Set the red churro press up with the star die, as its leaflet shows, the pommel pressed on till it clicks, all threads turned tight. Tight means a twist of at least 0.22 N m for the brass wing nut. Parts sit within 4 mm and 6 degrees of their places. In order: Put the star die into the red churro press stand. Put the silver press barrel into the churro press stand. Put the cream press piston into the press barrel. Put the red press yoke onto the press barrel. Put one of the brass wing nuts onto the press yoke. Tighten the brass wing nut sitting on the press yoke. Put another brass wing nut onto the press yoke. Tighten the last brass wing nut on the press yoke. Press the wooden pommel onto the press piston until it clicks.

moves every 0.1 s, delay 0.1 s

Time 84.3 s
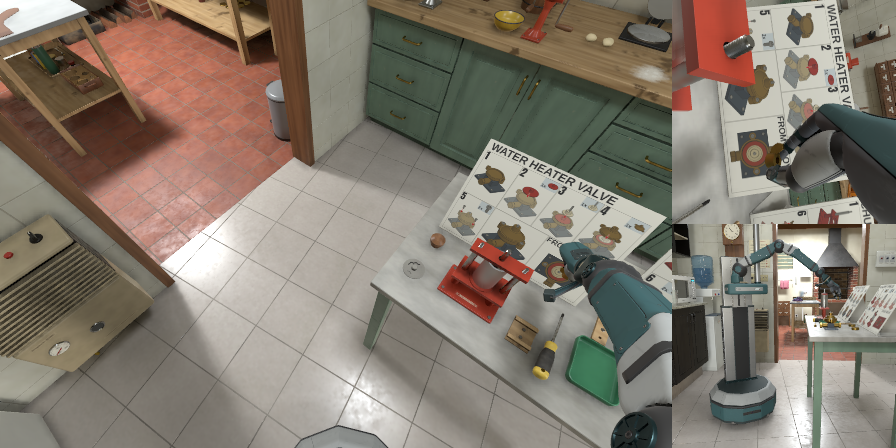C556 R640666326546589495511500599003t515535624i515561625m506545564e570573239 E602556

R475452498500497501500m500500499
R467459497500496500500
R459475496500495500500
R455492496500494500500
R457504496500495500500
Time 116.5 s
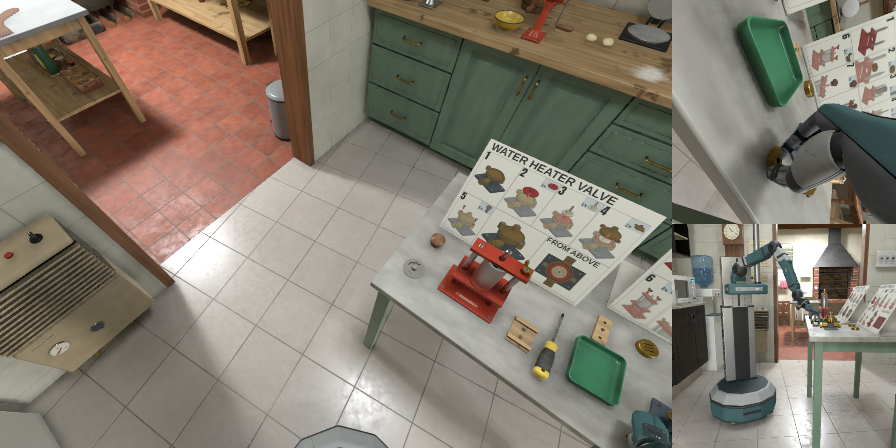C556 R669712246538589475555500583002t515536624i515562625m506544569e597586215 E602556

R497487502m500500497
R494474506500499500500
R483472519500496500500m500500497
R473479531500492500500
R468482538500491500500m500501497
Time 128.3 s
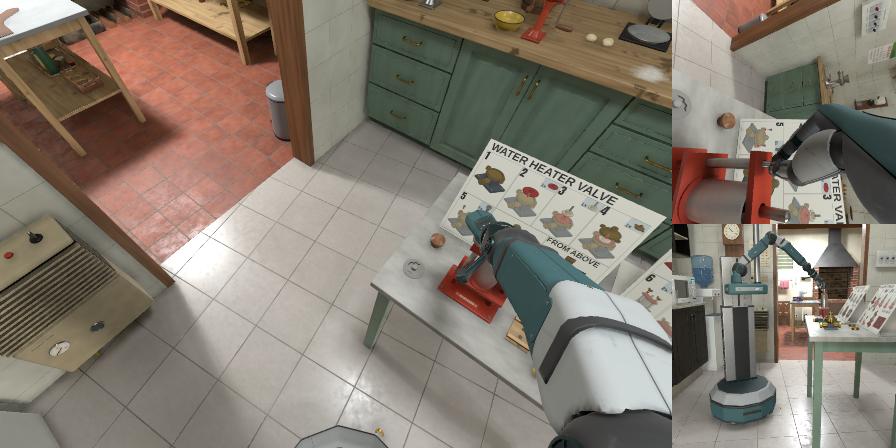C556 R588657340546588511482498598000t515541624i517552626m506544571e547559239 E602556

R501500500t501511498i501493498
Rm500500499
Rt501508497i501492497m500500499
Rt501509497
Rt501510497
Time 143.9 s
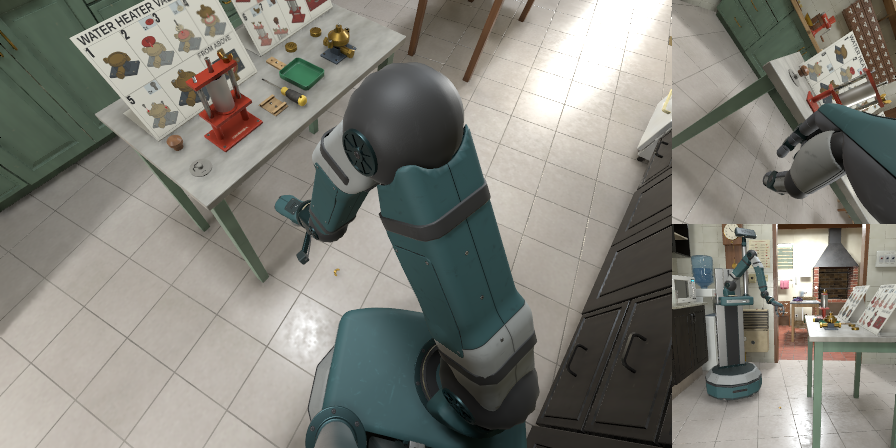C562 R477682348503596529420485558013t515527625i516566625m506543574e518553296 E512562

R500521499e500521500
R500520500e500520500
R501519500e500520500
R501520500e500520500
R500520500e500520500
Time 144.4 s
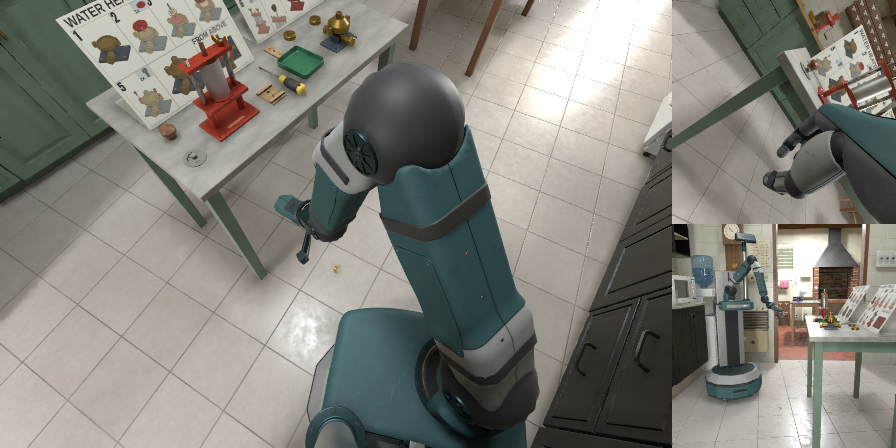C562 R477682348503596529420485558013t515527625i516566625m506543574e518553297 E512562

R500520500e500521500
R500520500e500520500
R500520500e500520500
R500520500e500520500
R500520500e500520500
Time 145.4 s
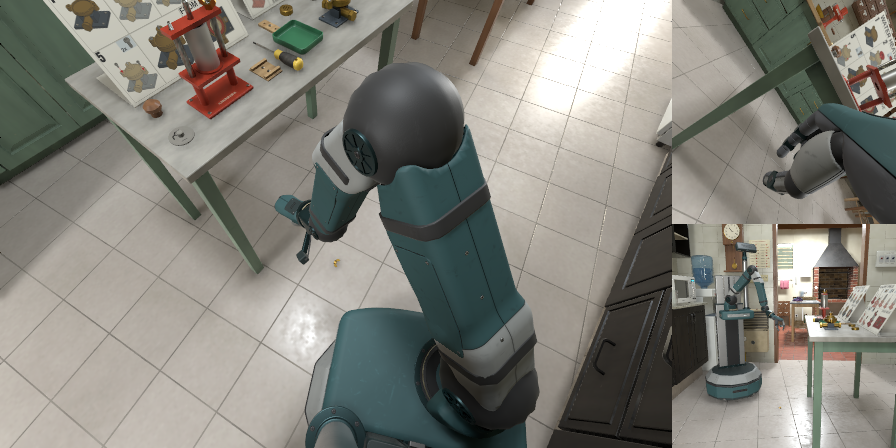C562 R477682348503596529420485558013t515527625i516566625m506543574e518553297 E512562

R500519500e500520499
R500520500e500521500
R500522500e500522501
R500522500e500522500
R500520500e501521499
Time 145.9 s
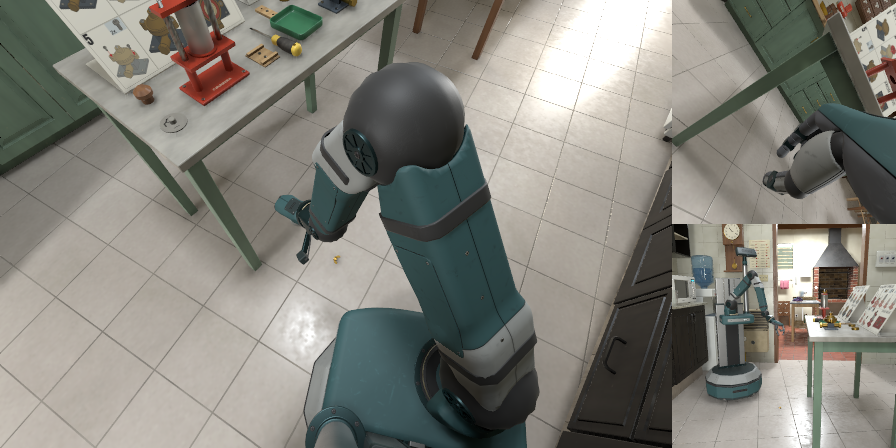C562 R477682348503596529420485558013t515527625i516566625m506543574e518553297 E512562

R501521500e500521500
R501521500e500521500
R500522500e500522500
R500522500e500522500
R500521500e500521500
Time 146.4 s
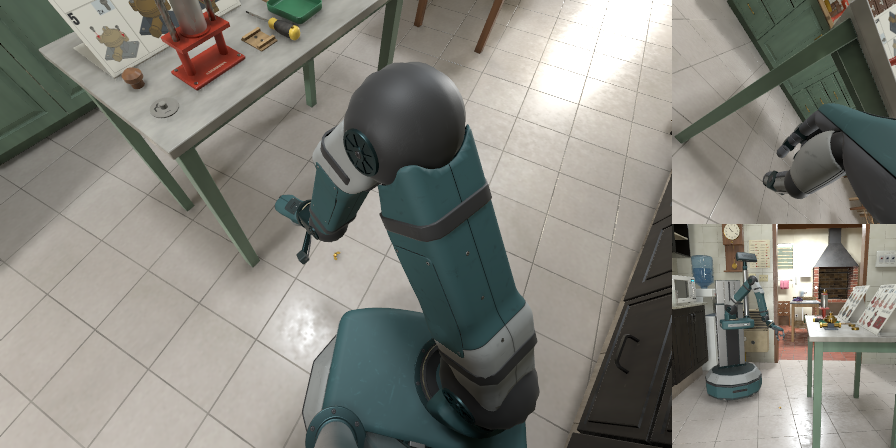C562 R477682348503596529420485558013t515527625i516566625m506543574e518553297 E512562

R500521500e500521500
R500520499e500521499
R500519500e501520498
R500516500e503518497
R500513500e502515497
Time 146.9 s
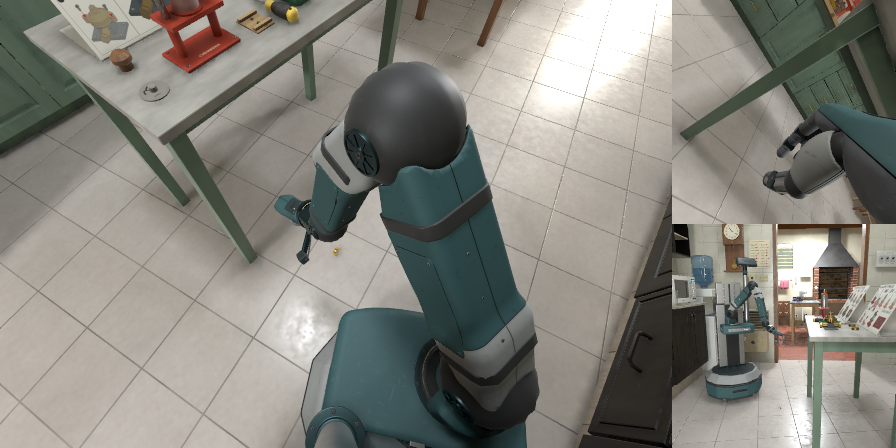C562 R477681348503596529420485558013t515527625i516566625m506543574e519552296 E512562

R500509500e501510499
R500506500e500506500
hold
hold
hold
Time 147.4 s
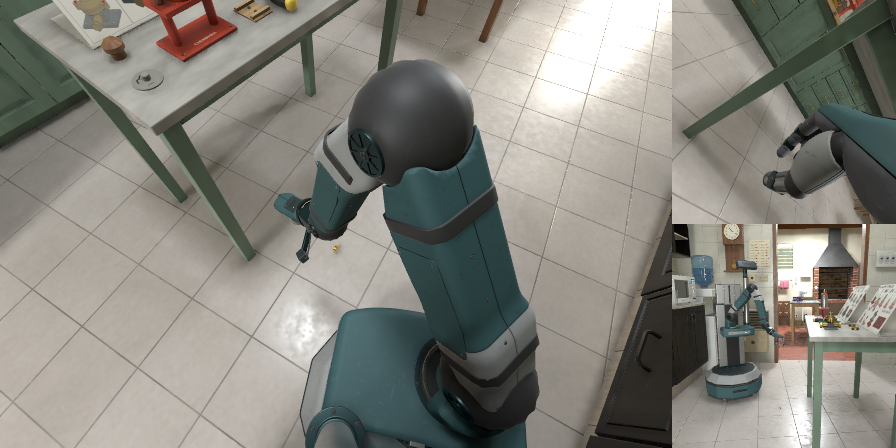C562 R477680348503596529420485558013t515527625i516566625m506543574e519550295 E512562

hold
R500502500
R500505500e500505500
R500510500e500511500
R500516500e501516499
R500520500e500521500
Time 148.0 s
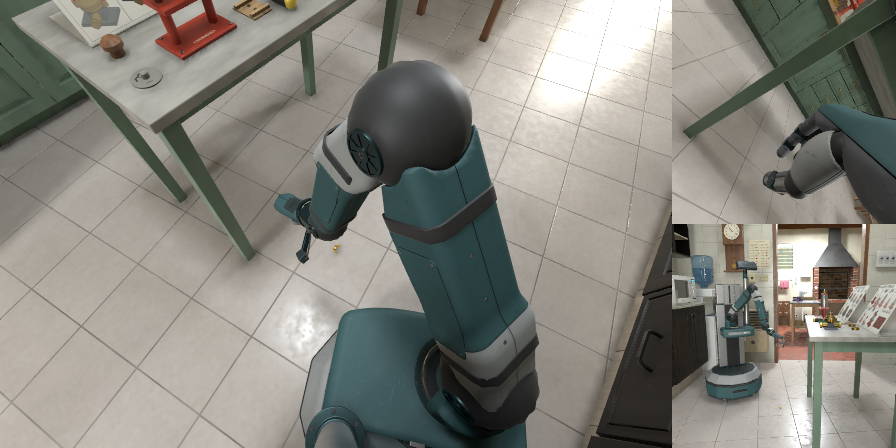C562 R477681348503596529420485558013t515527625i516566625m506543574e519552296 E512562

R500525500e498524502
R500527500e497526504
R500525500e498524502
R500522500e500522500
R500521500e500521500
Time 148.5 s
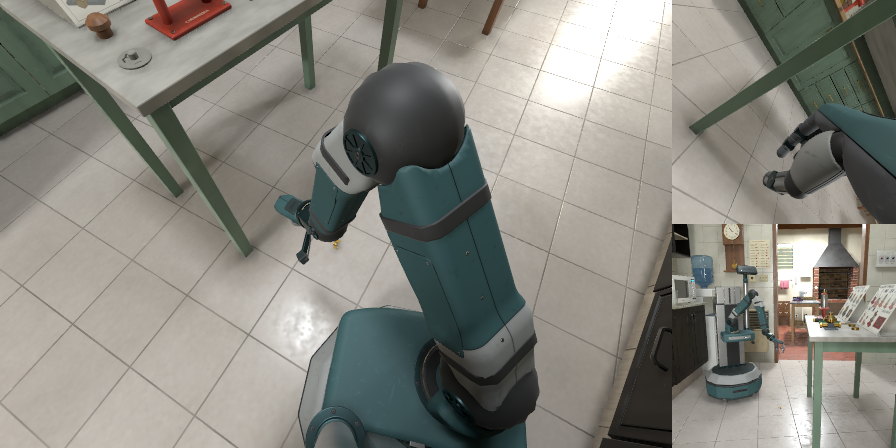C562 R477682348503596529420485558013t515527625i516566625m506543574e518553296 E512562

R500521500e500521501
R501520500e500520500
R500521500e500521500
R500522499e500522500
R500522500e500522500
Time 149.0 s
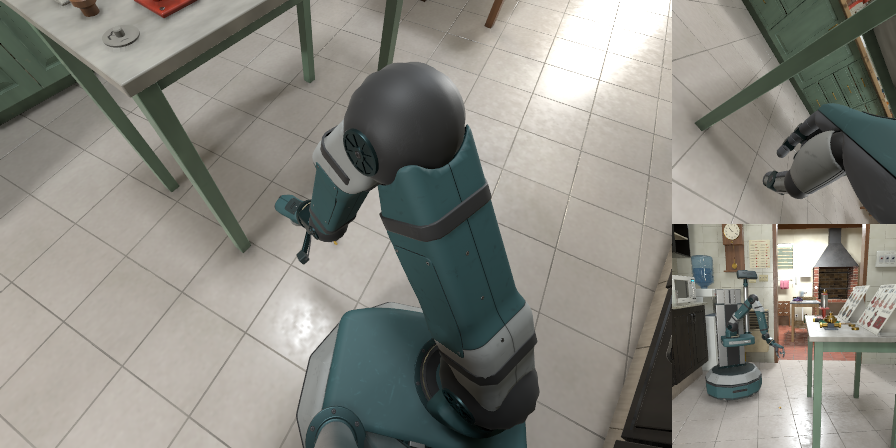C562 R477682348503596529420485558013t515527625i516566625m506543574e518553297 E512562

R500521500e500522500
R500521500e500521500
R500520500e500520499
R500520500e500521500
R500520500e500520500
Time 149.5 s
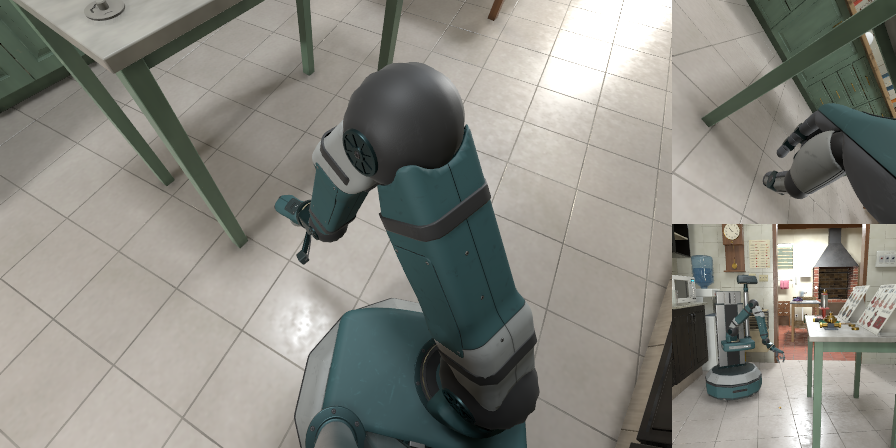C562 R477682348503596529420485558013t515527625i516566625m506543574e518553296 E512562

R500520500e500520500
R500520500e500521500
R500518500e501519498
R500514500e503516496
R500508500e503510496
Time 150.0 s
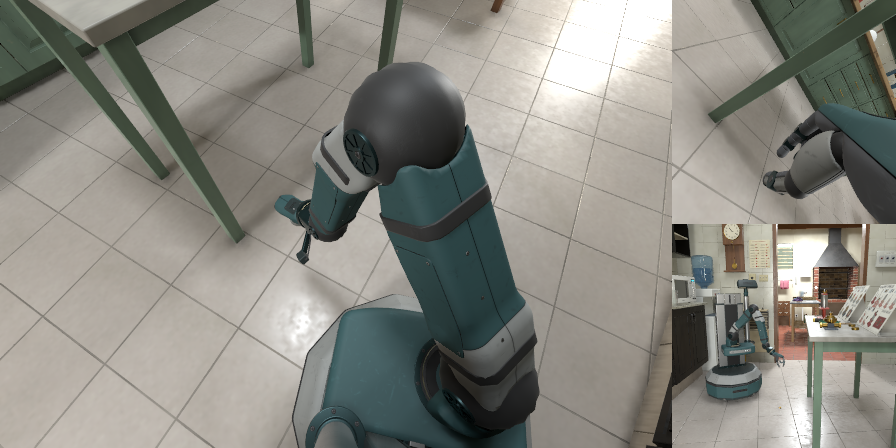C562 R477681348503596529420485558013t515527625i516566625m506543574e519552296 E512562

hold
R500500500
hold
hold
hold
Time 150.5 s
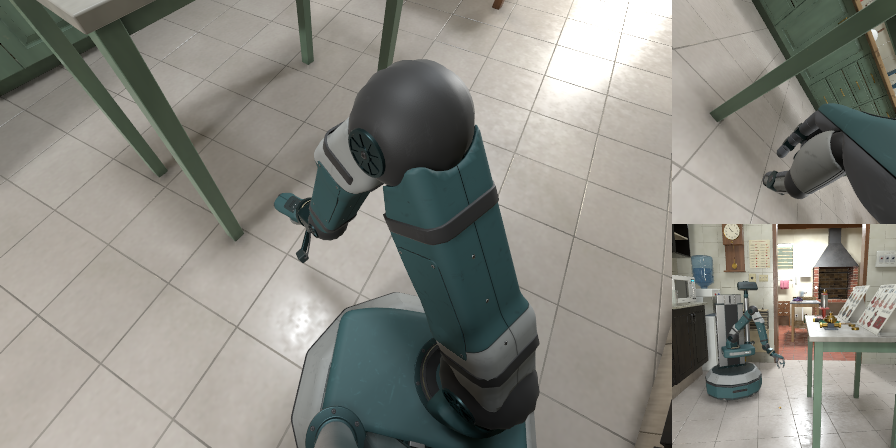C562 R477680348503596529420485558013t515527625i516566625m506543574e519550295 E512562

R506509505499504502500t500503499
R513518511498509505500t500507498i500496499m500500499
R518526516497512507500t500503500i500499500m499500500
R520529519497514508500t500505499i500496499m500500499
R522532521497515509500t501507499i501494499m500500497
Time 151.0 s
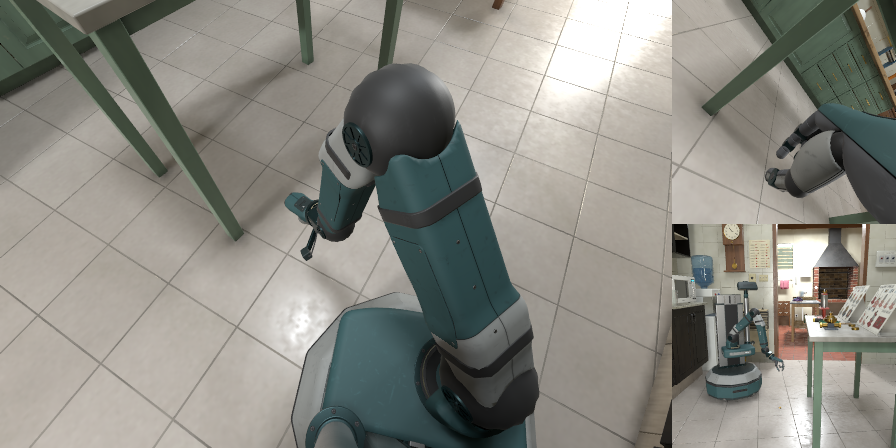C562 R483690354499597525432481571007t515532624i516564625m506543574e518558305 E512562

R523532521498515509500t500497501i500501501m500500501
R524532521498515509500i499503501
R524532520497515509500m500500502
R524532521498515509500
R524533521498515509500t500499500
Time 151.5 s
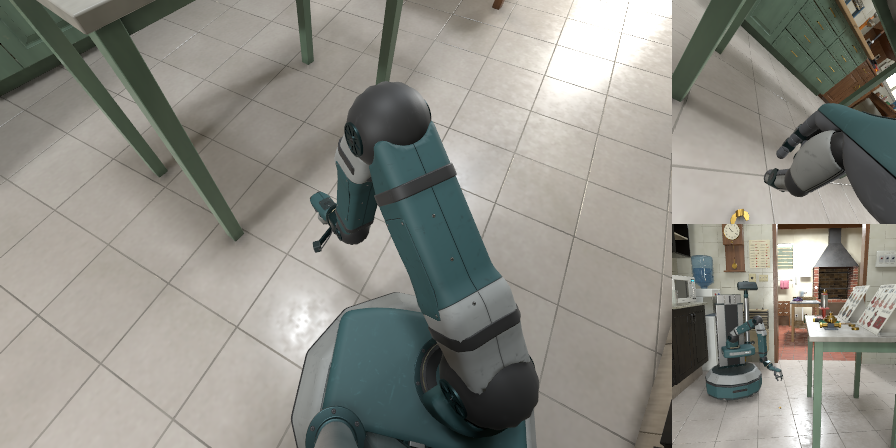C562 R495707365489597522458476588010t515529625i515565625m506543574e520575320 E512562

R525533521498515510500
R525533521499515510500
R525534521499514510500
R524535520499514509500
R522536518500512508500
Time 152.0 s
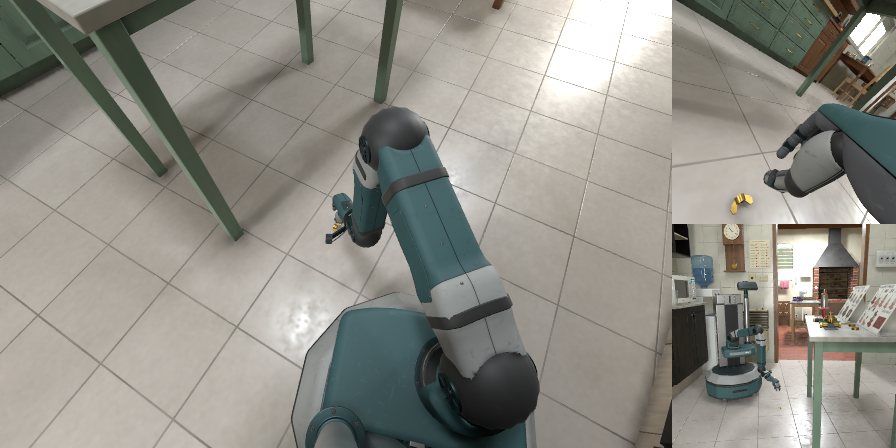C562 R506725375478595523488474596010t515529625i515565625m506543574e527595331 E512562

R518537514500509507500
R512534509500506505500
R507530505500504502500
R504523503
R502518501500501500500
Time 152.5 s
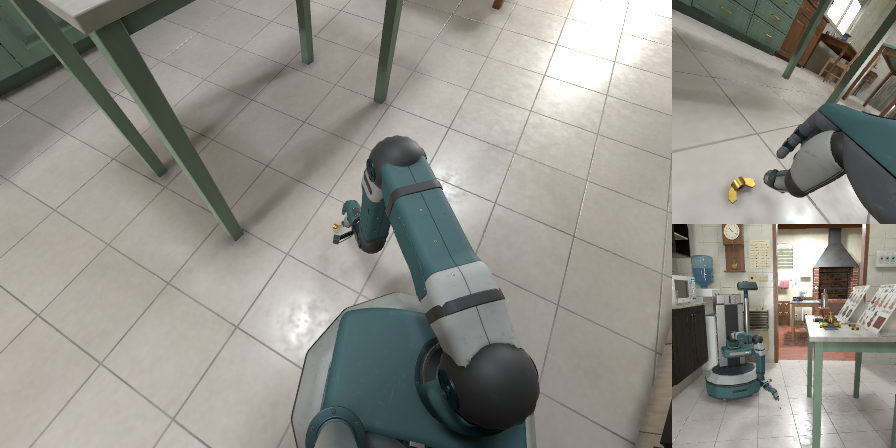C562 R511742380473593525500474597010t515529625i515565625m506543574e530613334 E512562

R501510500
hold
hold
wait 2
R500502515
R500505529500502500500
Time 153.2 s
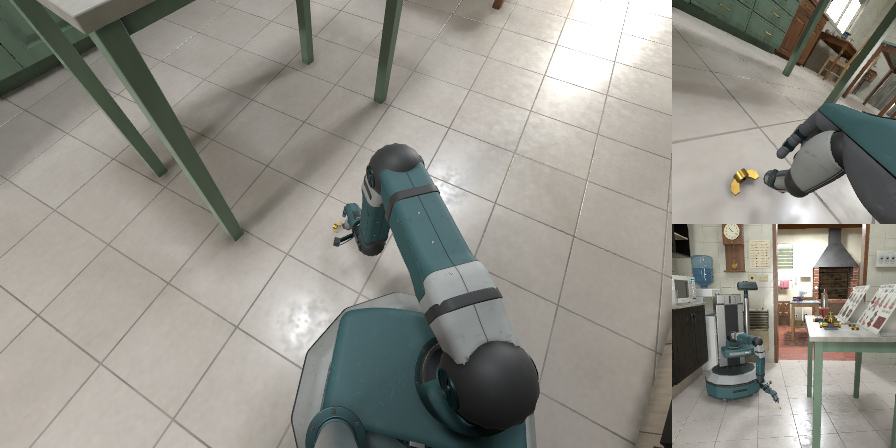C562 R511744381473593525500474597010t515529625i515565625m506543574e531616334 E512562

R501505533
R501504530500502500500
R501504525
R501503519
R501501510
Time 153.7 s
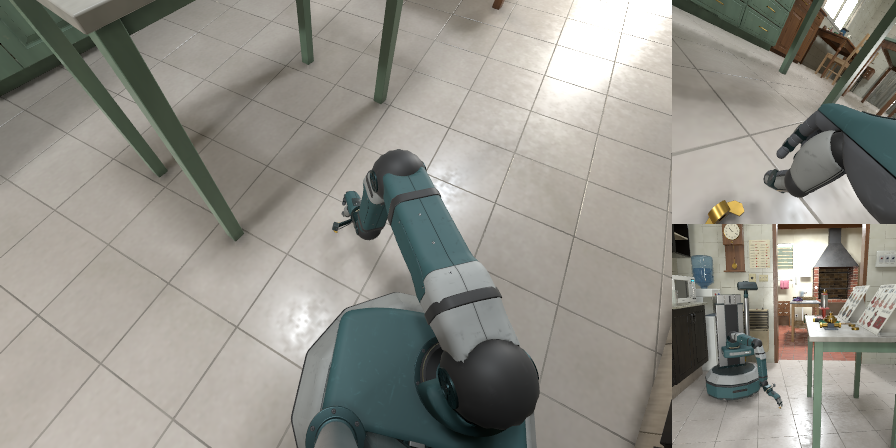C562 R511747396474593526503474597010t515529625i515565625m506543574e533621335 E512562

R501500503
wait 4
R501500500
hold
hold
hold
R499502490501499500500
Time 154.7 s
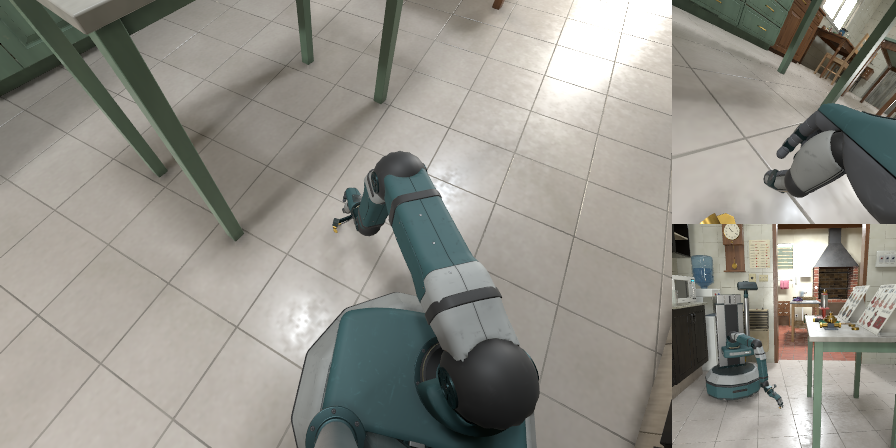C562 R512747398474593526503474597010t515529625i515565625m506543574e533621335 E512562

R498504481502499500500
R497505477502498500500
R497506477502498500500
R497507477502498500500
R496509479
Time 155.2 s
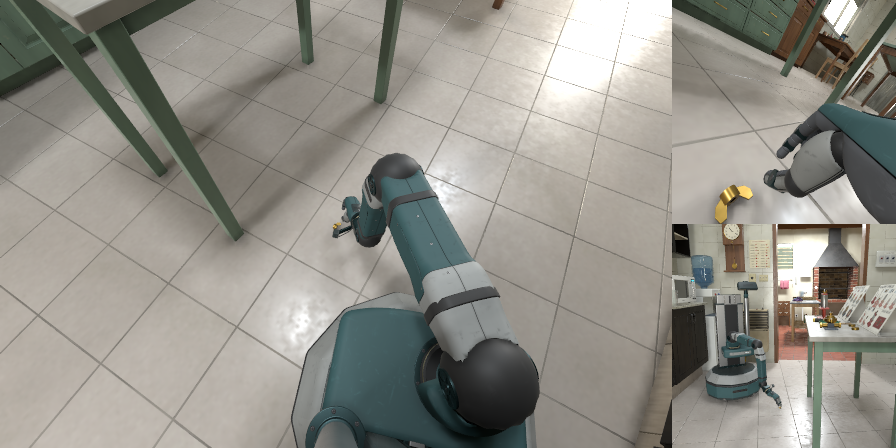C562 R511750388473592528500471596010t515529625i515565625m506543574e531623334 E512562

R494514487501498501500
R493517494
R495515500500499500500
R496511502
R498507502
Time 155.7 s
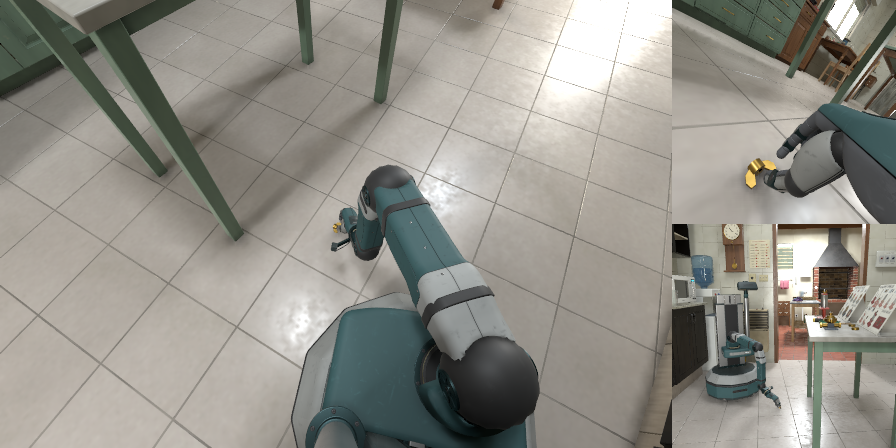C562 R508757383472592528498470595010t515529625i515565625m506543574e529631332 E512562

hold
hold
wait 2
R500501500t500506500i500495500
hold
Rt500506500i501495500
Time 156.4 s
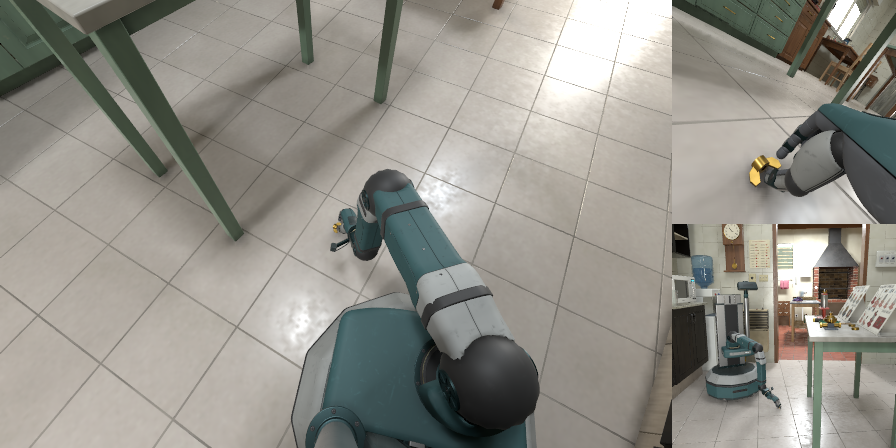C562 R508758384472592528498470595005t515533625i515562625m506543574e530632332 E512562

Rt500505500i501495500
Rt500505500i501495500
Rt500501500i500498500
Rt500505498i500495498
Rt501509496i501491496m500500497
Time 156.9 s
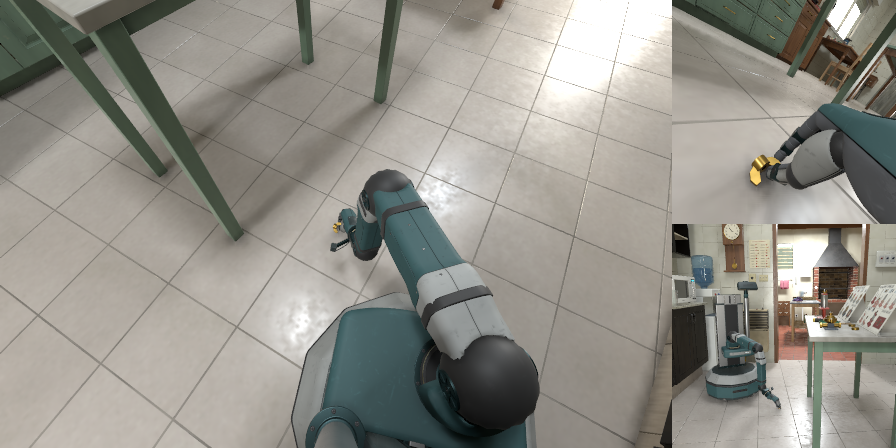C562 R508758384472592528498470595000t515536625i516559626m506543574e530632332 E512562

Rt501512495i502489495
Ri502490496m500500497
Ri502490497m500500497
Rm500500497
Rt501511497m500500497
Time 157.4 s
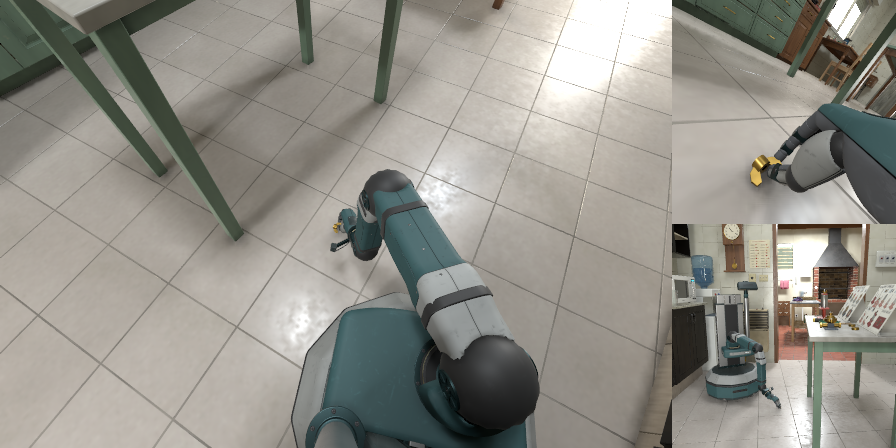C562 R508758384472592528498470595000t515537624i516558625m506544570e530632332 E512562

R500499500
R500494500i501489496m500500497
R500489500
R500487500
R500488500m500500497
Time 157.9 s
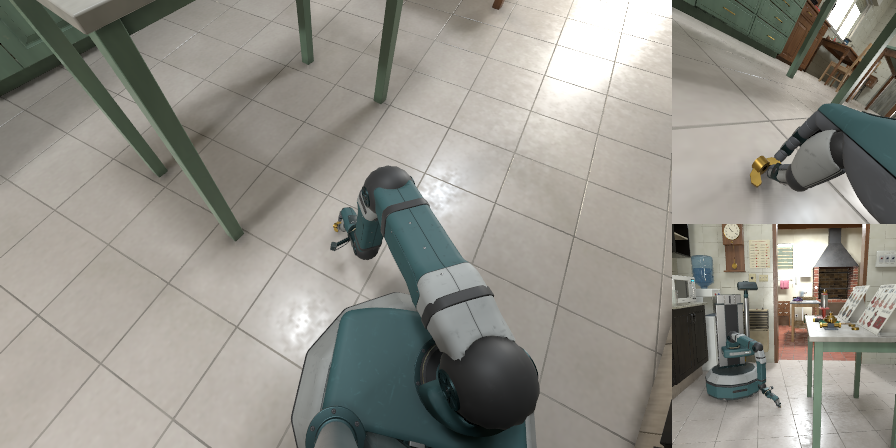C562 R508754384472592528498470595000t515537624i516558625m507544566e529628333 E512562

R499492500
hold
Rt502511496m500501498
R500500500
R500500500501499499500
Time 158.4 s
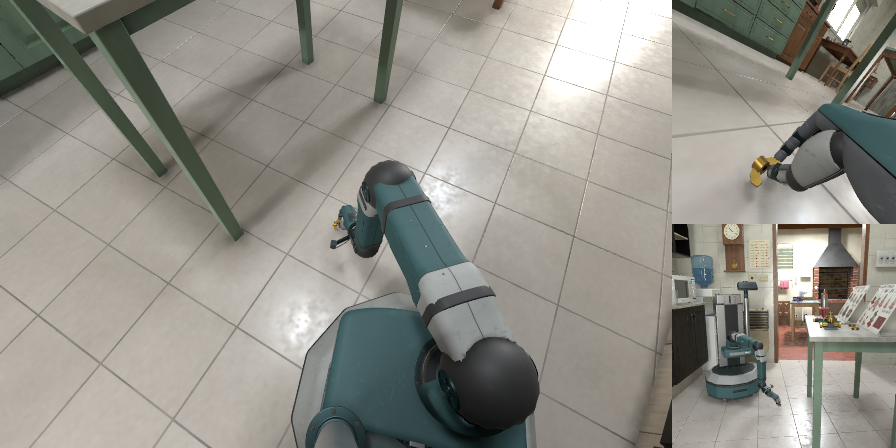C562 R508752384472592528498470595000t515537624i516558625m507545563e529626333 E512562

R499499500501497496500
R498497501502494492500
R497496501503491488500
R497496501503489486500
R496495501504489486500
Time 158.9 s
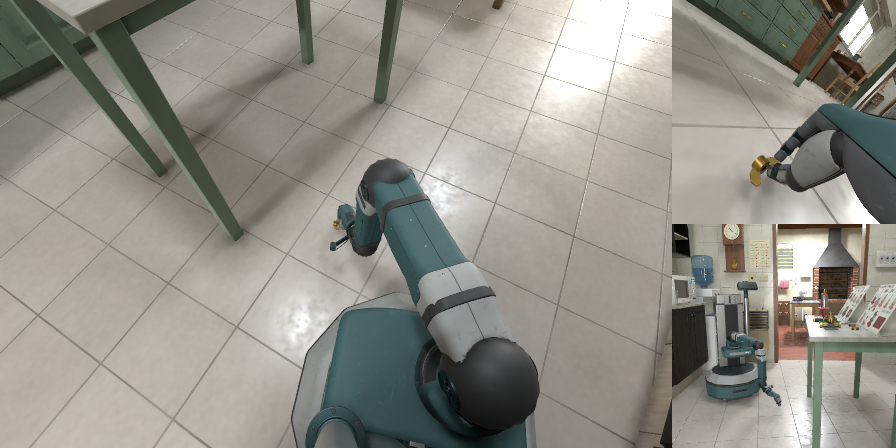C562 R507751384484594529481468593000t515537624i516558625m507545562e528624333 E512562

R496495501504489486500
R496497501504488486500
R496497500504488485500
R496498500503488486500
R496498500503488486500
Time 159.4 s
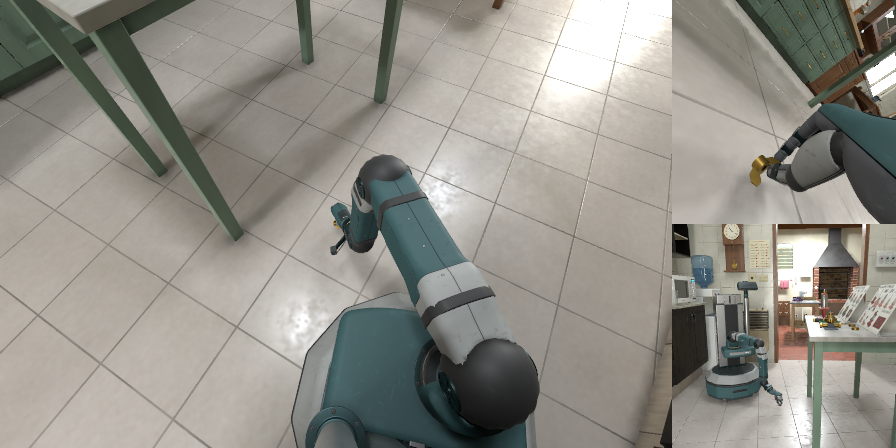C562 R506750385502594535454470583000t515537624i516558625m507545562e526621333 E512562

R495499500504488486500
R495499499504488487500
R496500499504488487500
R496500499504488486500
R496500499504488486500
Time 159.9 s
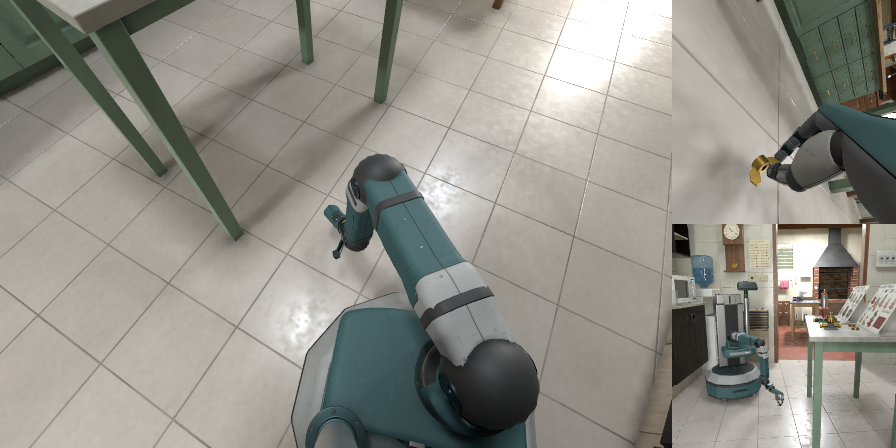C562 R505749385517588544430479568000t516537624i516558625m507545562e523620332 E512562

R496501498505488487500
R496502498505488487500
R496502498504488486500
R496502498504488486500
R496502497505488487500
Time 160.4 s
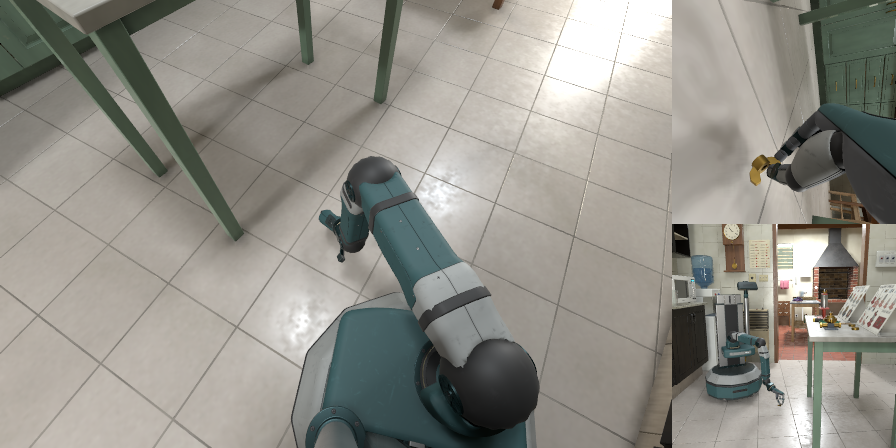C562 R503750384527578556413494550000t516537624i516558625m507545562e521620331 E512562

R496504497505488487500
R497504497505488487500
R497504497505488487500
R497504497505488486500
R497505497505488486500
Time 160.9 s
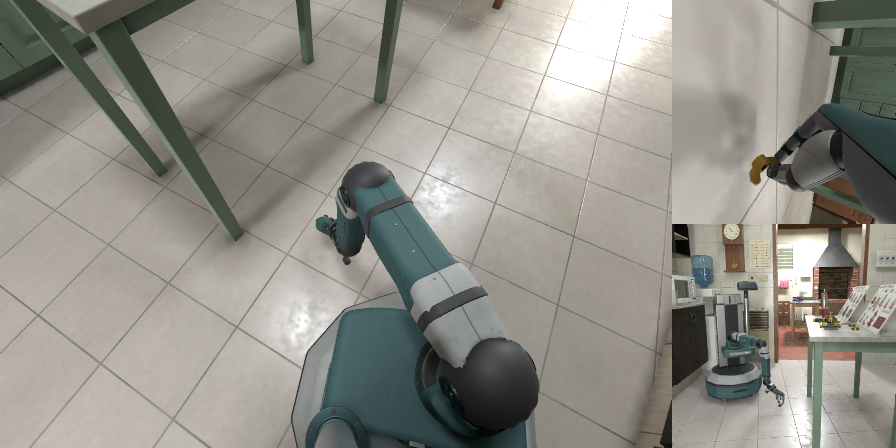C562 R501751383530565570405513529000t516537624i516558625m507545562e518623329 E512562

R498506497505488487500
R498506496505488487500
R498506496505488487500
R499506497505489488500
R500507497505490489500
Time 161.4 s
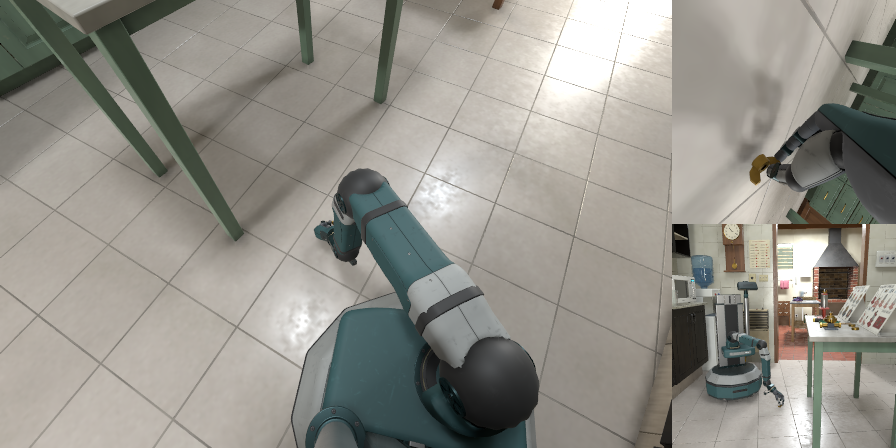C562 R500754382528551582407534511000t516537624i516558625m507545562e517627328 E512562

R499506497504492491500
R499505498503493492500
R500504499502495494500
R500504499502496496500
R500502499501498498500t500511497i502489496
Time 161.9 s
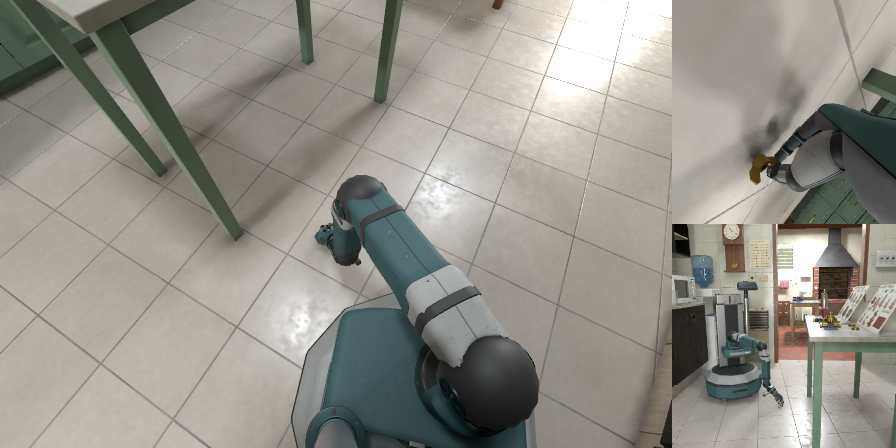C562 R500757381524542587411545502000t516537624i516558625m507545562e516630327 E512562

hold
hold
R500501500
R500502500
R500503500
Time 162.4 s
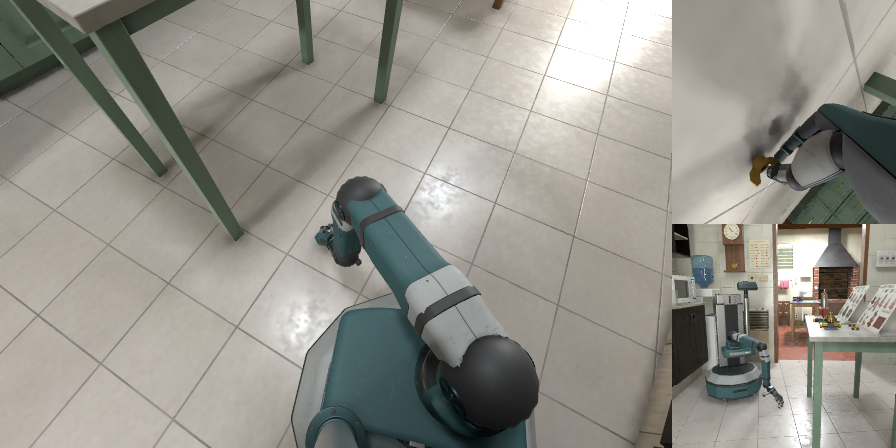C562 R500757381524542588411546502000t515537624i516558625m507545562e516631327 E512562

hold
R500501500
Rt500508497i501492497
Rt500503499i500497499
Rt500499500i500501500
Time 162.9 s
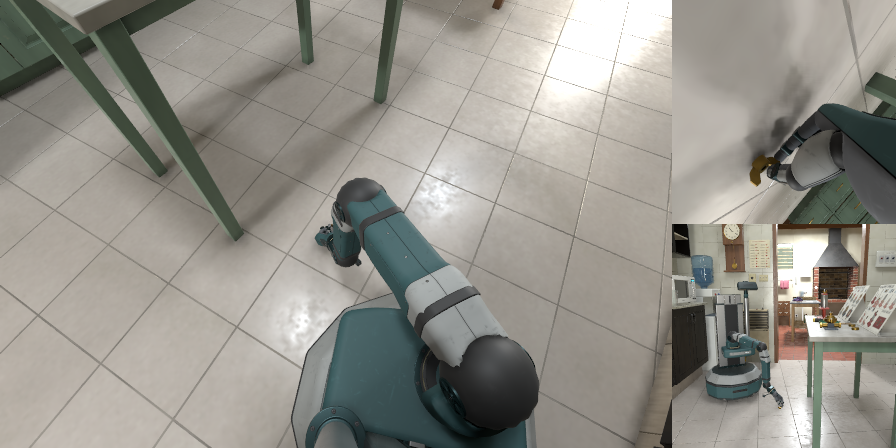C562 R500758381524542588411546502000t515537624i516558625m507545562e516631327 E512562

Rt500497500i500503500
Rt500495500i500505500
Rt500493500i499506500m500499505
Rt500495500i499504500m500499504
Ri499501500m500499508
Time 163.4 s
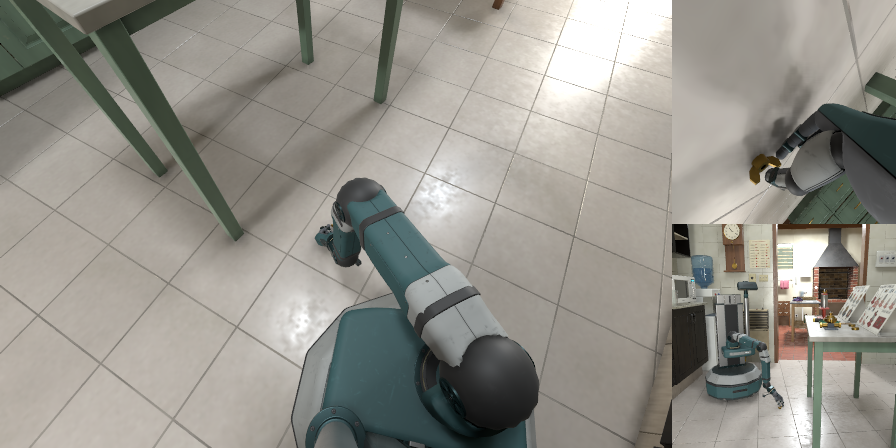C562 R500758381524542588411546502010t515530624i515565625m507544566e516631327 E512562

Rm500500504
Ri500499500
Rm500500502
hold
Rm500500502
R499499498m499500502
R497494491500499500500m499500502
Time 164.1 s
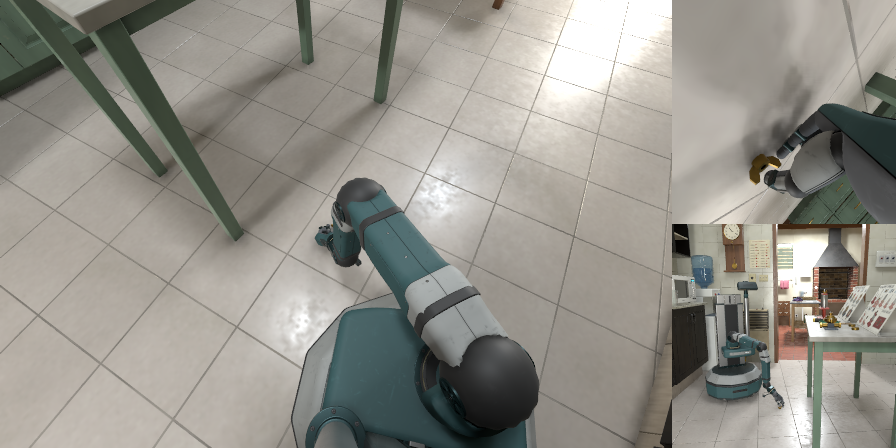C562 R500758381523542587411546502010t515529624i515564625m507543572e516631327 E512562

R496488483500498500500m500500502
R496480483498500502500m500500502
R497476488496503505500
R499481496494508508500
R502491502493511510500
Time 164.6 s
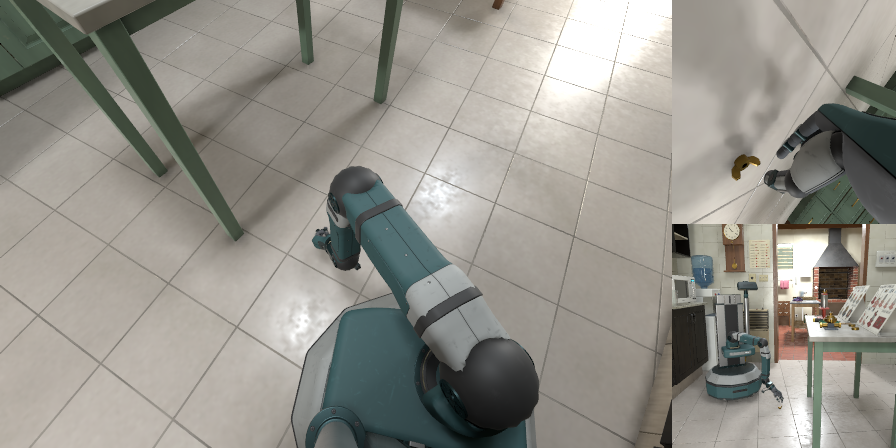C562 R498749374524549584408540503010t515529624i515564625m506543574e513620327 E512562

R502496505492513511500
R502496505492513511500
R502496505492513511500
R502497505492513511500
R502496505492514511500
